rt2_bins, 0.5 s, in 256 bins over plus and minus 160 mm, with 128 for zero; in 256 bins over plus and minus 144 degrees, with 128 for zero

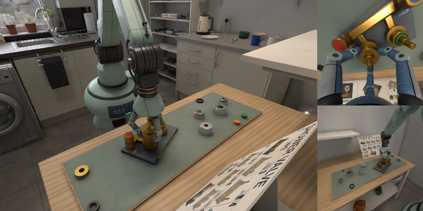R 466 -16 80, 0 0 -100, 45 89 0, 44, tips 0 -32 146, 24 15 146, -26 15 146. Base. Camera 901 -203 469, -77 39 -51, 46 89 -2

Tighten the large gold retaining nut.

0 128 128 128 128 128 71 202 128 128 128 129 127 128 128 128 128 128 128 128
